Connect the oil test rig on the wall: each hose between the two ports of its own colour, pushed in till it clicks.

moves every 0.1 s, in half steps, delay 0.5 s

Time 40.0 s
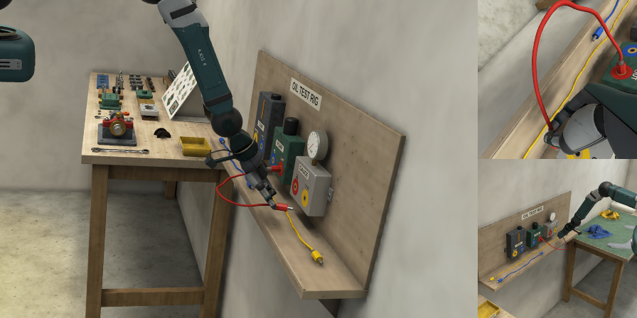C519 R533631554559562448526547585000t515538624i517558626m507545563e450509550

R496490523486478503500
R501494517491482504500
R506496510493488503500
R504498505496494502500
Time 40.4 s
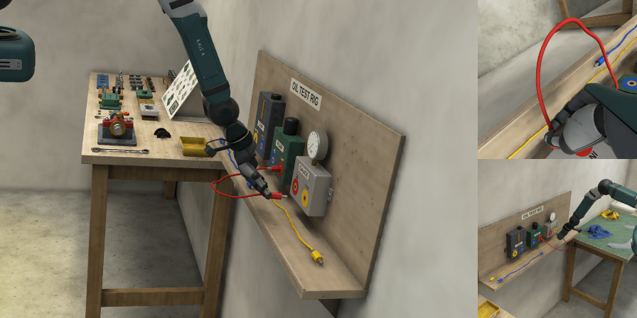C519 R529627562567558454505559581000t515538624i517558626m507545563e448504555

hold
hold
R500500500500500500500
hold
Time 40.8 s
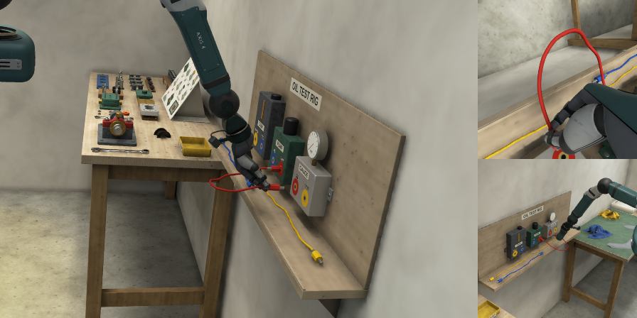C519 R529625568573555461489567573000t515538624i517558626m507545563e447502557

R502500501
R506500501501500498500
R511500502502500497500
R515500502502500497500
R517500503502500497500
R517500503
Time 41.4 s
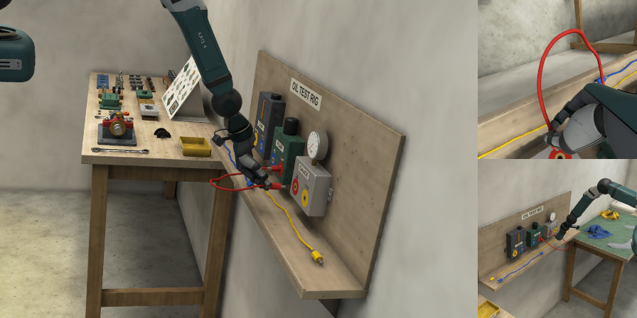C519 R529625569574555462486568572000t515538624i517558626m507545563e447502558

R514500504501500498500
R512498503
R510500503
R508500502
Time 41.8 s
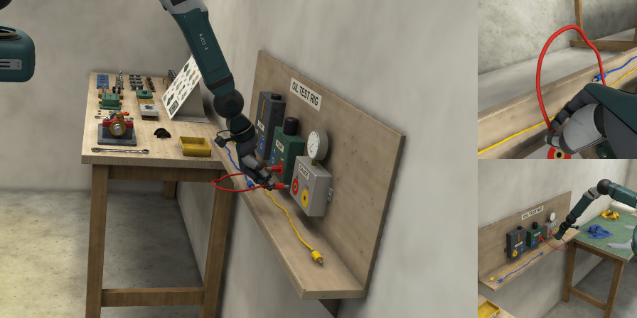C519 R532625569575554462488568572000t515538624i517558626m507545563e448504558

R506500501
R506500501
R506500501
R508498502
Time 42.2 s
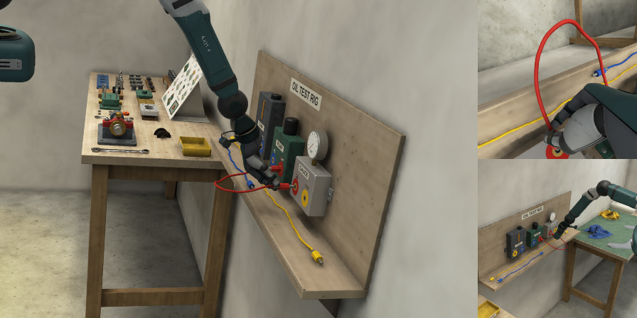C519 R535625570575553462489568573000t515538624i517558626m507545563e448506558

hold
Rt500510497i501490496
Rt500512496i501488495
Rt500514495i501486494
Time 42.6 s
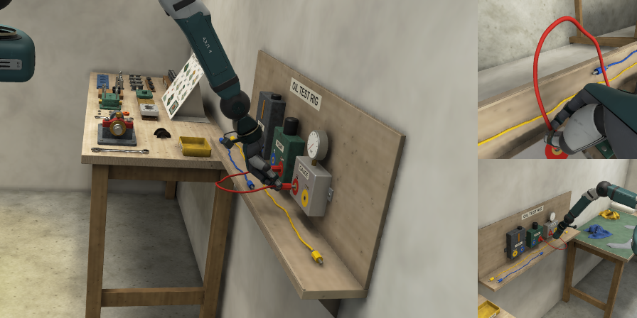C519 R536625570575553462489568573000t515538624i517558626m507545563e448507558

Rt501516494i502485494
R506500501t502518493i503482493
R511498504t502519492i503481492
R516498505t502519493
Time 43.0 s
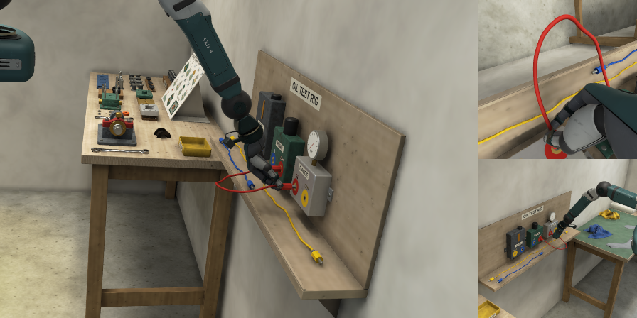C519 R537625570575554462489568573000t516538624i517557626m507545563e448507558

R520496505
R523496504
R521498503
R525496505
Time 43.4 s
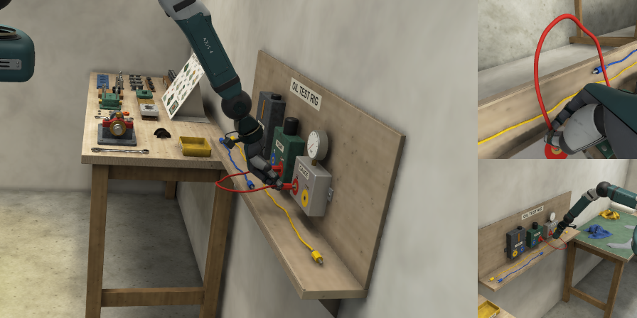C519 R537625570575554462489568573000t516538624i516557625m507545563e448508558

R529494506
R534494506
R538494506
R539492505
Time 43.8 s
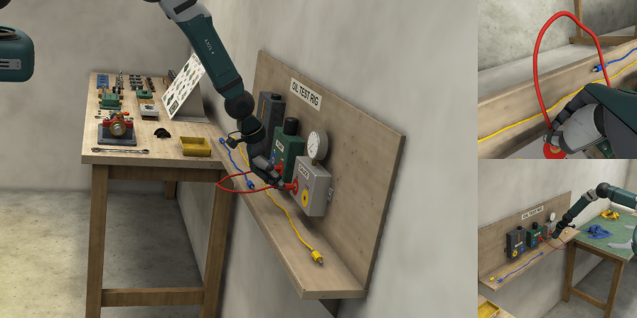C519 R538625571575554462488568572000t517538624i516557625m507545563e448509558

R540492503
R540490503
hold
hold
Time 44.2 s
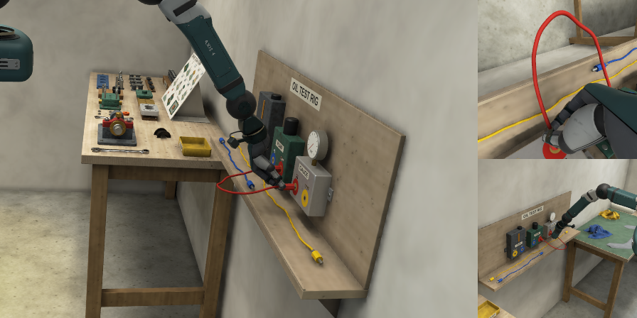C519 R539625571574555462487568572000t518537624i516556625m507545563e449511558

hold
hold
hold
hold
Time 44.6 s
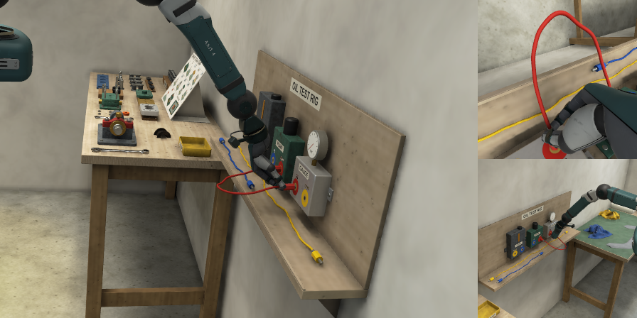C519 R540625572574555462487568572000t518537625i516555624m507545563e449512558

R517496499
R502498497t498515494i501489496m500500502
R497498498t498503498i500499499m499499504
R491494499t498496500i499506501m499497508
R481486500503504499500t498495500i499507501m500499509
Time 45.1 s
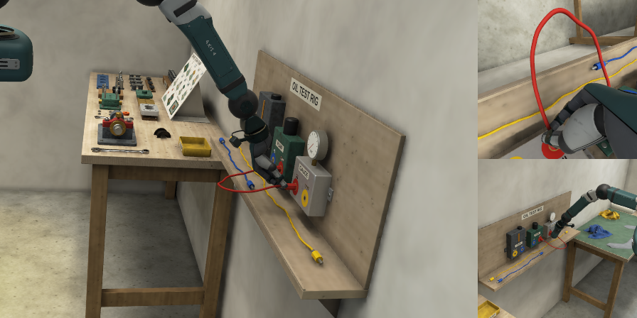C519 R540625572574555462487568572000t518536625i517555624m507545563e449512558

R468482499505506499500t498495500m500500506
R449476495505508499500t500497500m500501504
R432470490507510500500t500499500i500500499
R414464484510512499500i500499500
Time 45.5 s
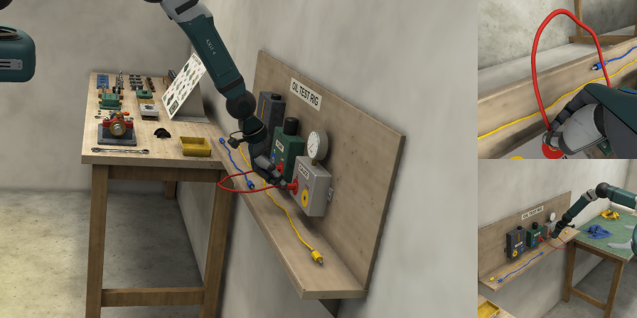C519 R539625571575554462488568573000t517536624i516557625m506544566e449509558

R404462478512514500500
R399462470512516500500
R399462466512518500500
R404468454513522501500
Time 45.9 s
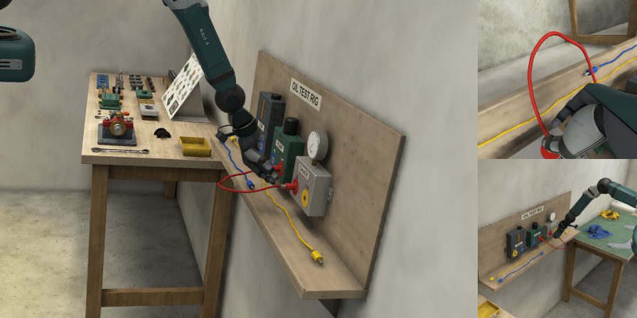C519 R531620571574554461492565576007t515531624i515563626m506543574e447501558

R406474442514526499500
R416482429514530499500
R423490419516534500500
R431496412515538502500
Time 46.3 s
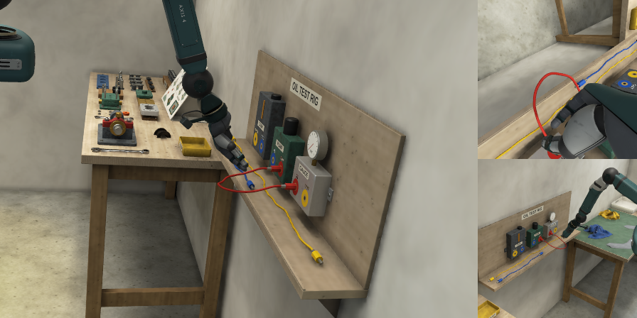C519 R510612566570557458501558581007t515531624i515562626m506543574e441485557

R438500405516540500500
R445506400514544499500
R450510396514546499500
R457512400514544499500
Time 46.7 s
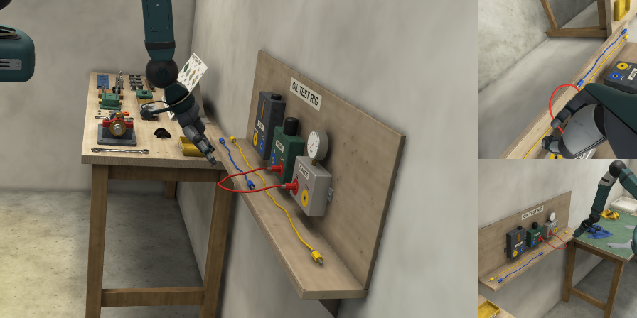C519 R490607554561562451518549585007t515531624i515562626m506543574e435473552

R464512409513542498500
R472512423510536499500
R480510437507528500500
R487506455505520499500
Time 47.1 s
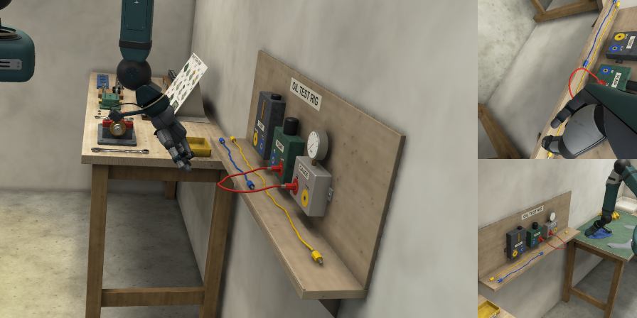C519 R476608534545568442544539581007t515531624i515562626m506543574e435470542

R492504470503512499500
R496502484500506500500
hold
hold
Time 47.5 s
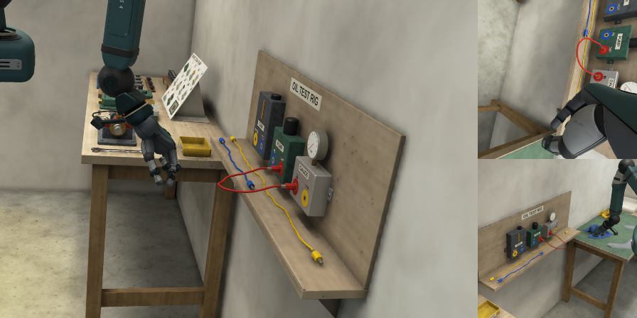C519 R468611517528573438566532568007t515531624i515562626m506543574e435472529

hold
B502500502
B508500509
B517500520
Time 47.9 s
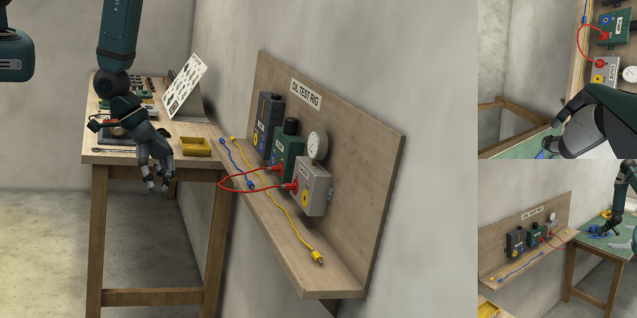C519 R467611511524574438572530563007t515531624i515562626m506543574e435473524

R502500504500500500500 B527501531
B536501541
B544502550
B551503558
R501502503 B557503565
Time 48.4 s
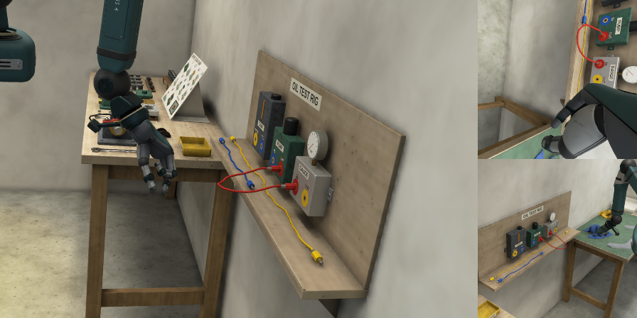C519 R468611513524574438571530564007t515531624i515562626m506543574e436473526

B562504569
R501500503 B566505574
B569505578
B570505578
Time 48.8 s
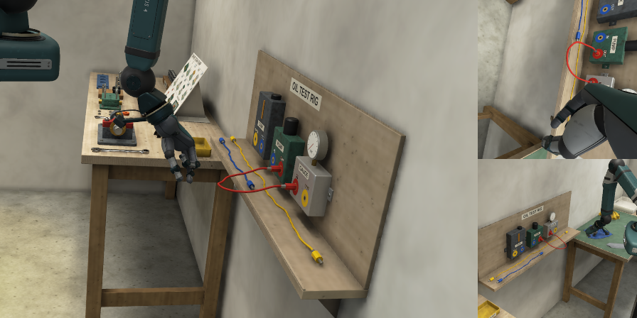C519 R481611534531574441563530571007t515531624i515562626m506543574e448473543

B570505578
B570505578
B568505575
B564505572
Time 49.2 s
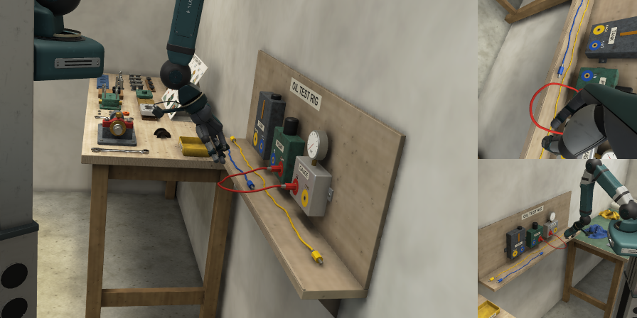C519 R499612576543575449547530583007t515531624i515562626m506543574e465473578

B559504566
B553504559
B547503552
B539502542
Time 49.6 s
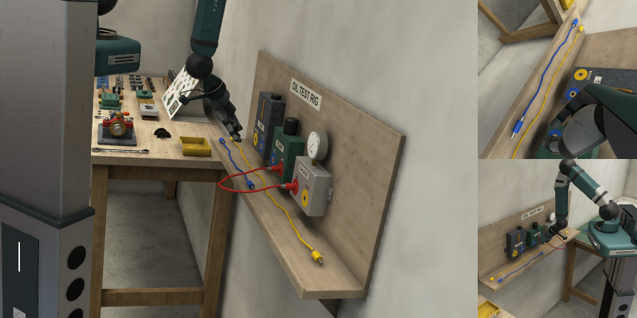C519 R509612626553575460526530592007t515531624i515562626m506543574e475473620

B531502533
R499500497 B522501524
B512501513
R500498496
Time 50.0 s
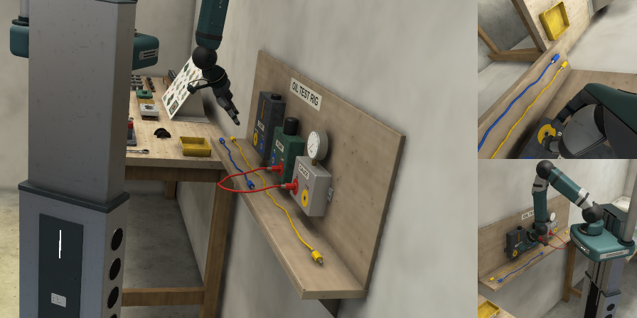C519 R507612671561574472507530595007t515531624i515562626m506543574e476473658

hold
hold
hold
hold
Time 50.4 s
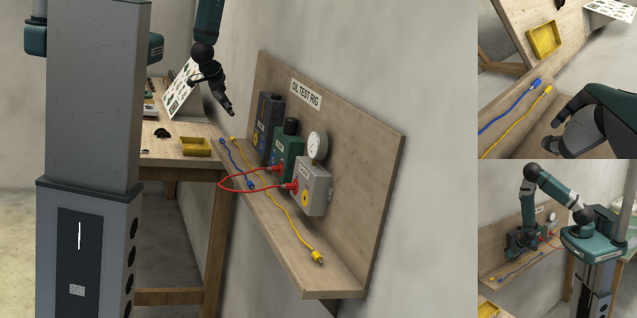C519 R503612694563574478497530595007t515531624i515562626m506543574e473473678

hold
hold
R504502486503508502500 B500500500
R507504472505516503500
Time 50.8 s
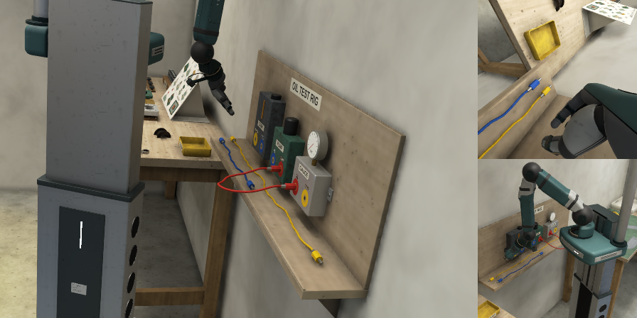C519 R503611694563574479497530595007t515531624i515562626m506543574e473473679

R511506453509526505500
R517510436512534507500
R523516414515546506500
R531520397516552507500
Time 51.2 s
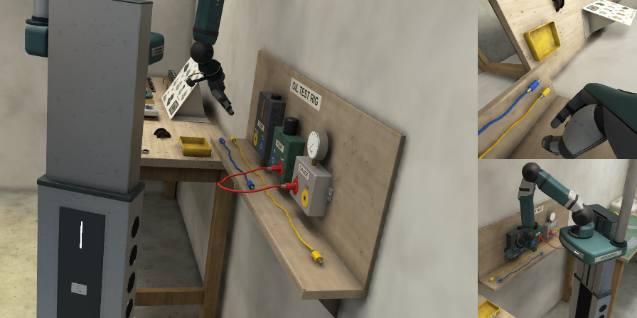C519 R503611695563574479496530595007t515531624i515562626m506543574e473473679

R533520389515554506500
R532520384514552504500
R530518383513552501500
R530514383512550500500
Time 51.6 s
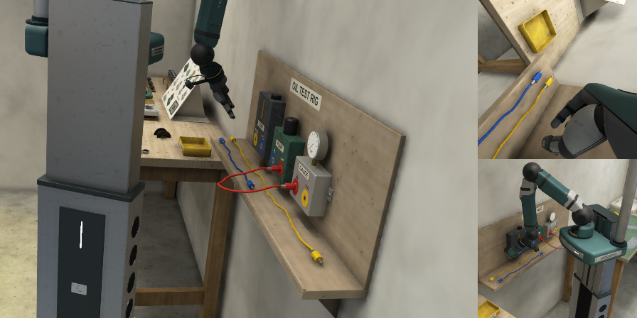C519 R505613686556578473513524596007t515531624i515562626m506543574e478474674

R528512382510548499500
R530512383508546498500
R530520395508542498500
R526530413507534500500
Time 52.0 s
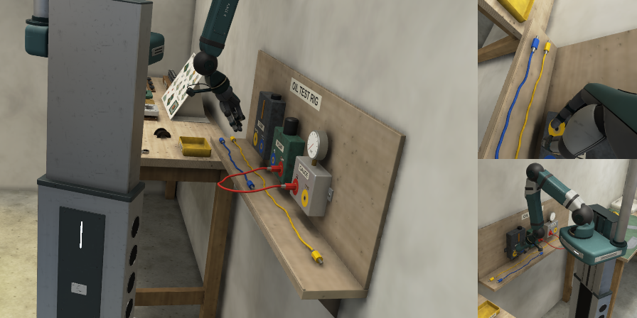C519 R510617663540584463548515586007t515531624i515562626m506543574e488479660

R521534441505524499500
R517534464504516498500
R511528481501508498500
R506520490501504498500
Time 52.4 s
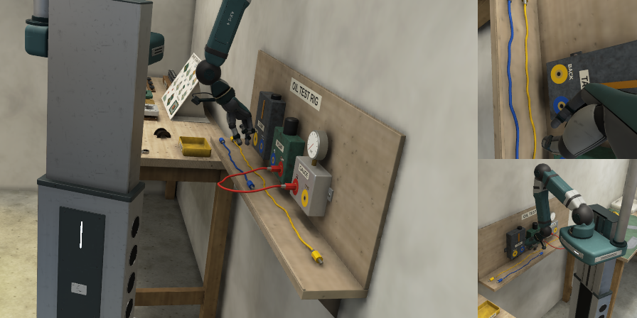C519 R515621639526587459576508565007t515531624i515562626m506543574e495483641

hold
hold
R500500500
hold
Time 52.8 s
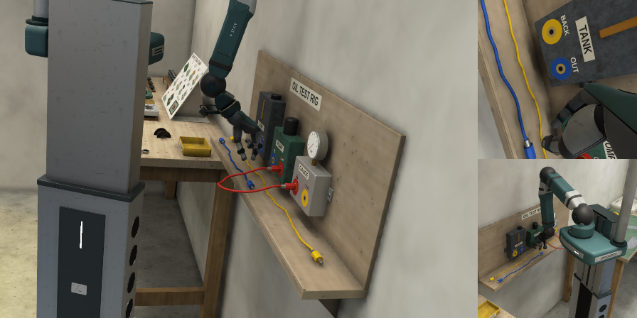C519 R520628626519589459587504549007t515531624i515562626m506543574e498490630

R500502500
R502508497
R502516492502502501500
R503526488502504501500
R504534486502504501500
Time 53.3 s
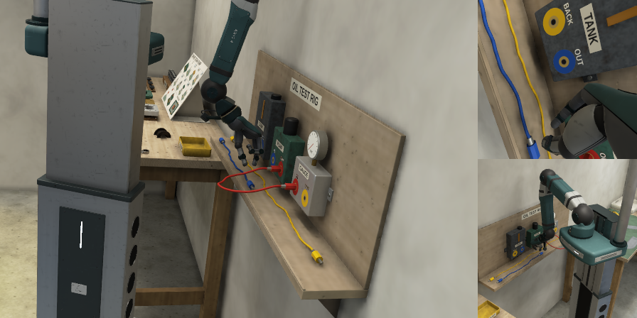C519 R521630625519589459588504547007t515531624i515562626m506543574e499493629

R504536489502504501500
R503536490502504501500
R502530492
R500524496500502500500
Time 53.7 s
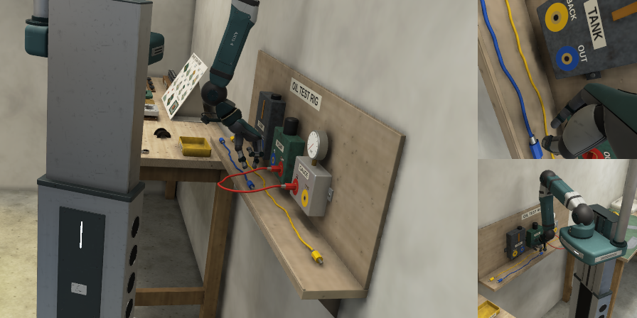C519 R521633624518589459589504546007t515531624i515562626m506543574e500495628

R499516497
R501510498
R500506500
hold
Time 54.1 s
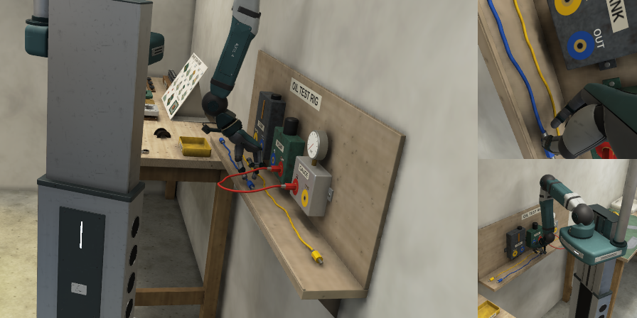C519 R522640621516590459590504543007t515531624i515562626m506543574e502502626

hold
Rt500505500i500496500
hold
R499506497t500505500i501495500
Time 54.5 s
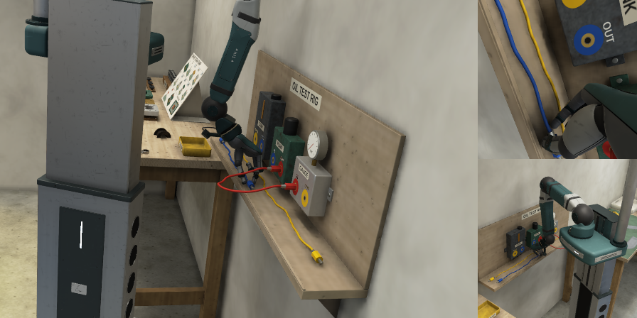C519 R522643621516590459590504543007t515531624i515561625m506543574e502506625

R498506496t500505500i501494500
Rt500505500i501494500
Rt500503499i501495498
Rt501510496i502487495m500500497
Rt502517493i504480491
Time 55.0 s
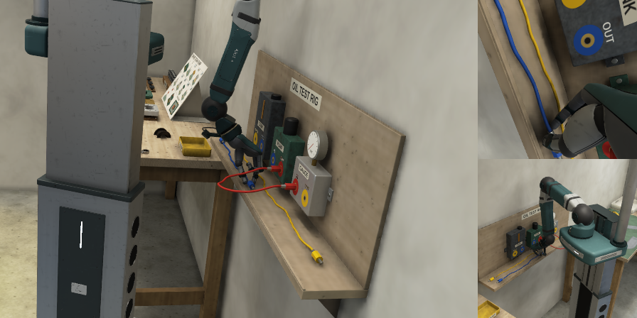C519 R522643621516590459590503543003t515534624i515560626m506543574e502506625

Rt502520492i504478491m500500497
Rm500500497
R494500499498498503500m500500497
R494492499497496505500m500500497
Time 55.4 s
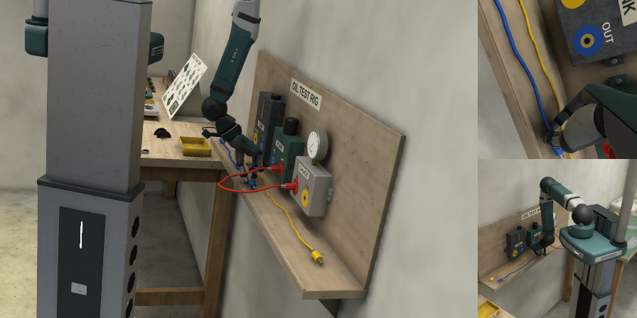C519 R522643621516590459590503543000t515537625i516558627m506543574e502506625

R496482500492490505500m500500497
R497474501489486507500t502513495i502485494m500500497
R496474500486482508500t501508498i501490497m500500497
R496478500482478510500m500500497
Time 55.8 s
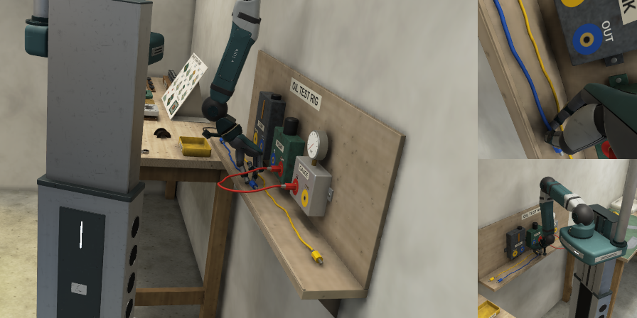C519 R522643621516590459590503543000t515539624i517557626m506544571e502506625

R497482501481474512500
R498486499481472512500t501510497i501489496m500501498
R498490499481472512500
R496494500481470512500
